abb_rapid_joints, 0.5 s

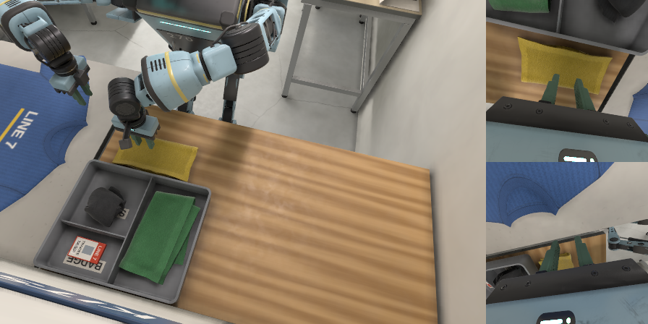R joints 142 57 -100 119 103 -90 -27, 444 -255 935, 0 0 -100, -100 1 0, 30. L joints 148 2 -118 75 -56 73 60, 546 -15 923, 0 -1 -100, -3 -100 1, 30. Torso joints 333. Base. Camera 933 344 1698, -46 -7 -89, -24 97 5
T_ROB_R: MoveAbsJ [142.5,56.5,-100.2,119.4,103.0,-90.4,-27.1], vmax, fine, tool0;
T_ROB_R: g_MoveTo 30.1;
T_ROB_L: MoveAbsJ [148.2,2.4,-117.6,75.4,-56.4,73.5,59.7], vmax, fine, tool0;
T_ROB_L: g_MoveTo 30.2;
Set_torso [333.1];
Set_base [0.0,0.0,0.0];

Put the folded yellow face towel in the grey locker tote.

T_ROB_R: MoveAbsJ [142.4,56.5,-100.2,119.4,103.0,-90.3,-27.1], vmax, fine, tool0;
T_ROB_L: MoveAbsJ [146.3,2.5,-121.1,79.9,-58.1,67.3,62.7], vmax, fine, tool0;
T_ROB_L: g_MoveTo 50.2;
Set_base [0.1,0.2,0.0];
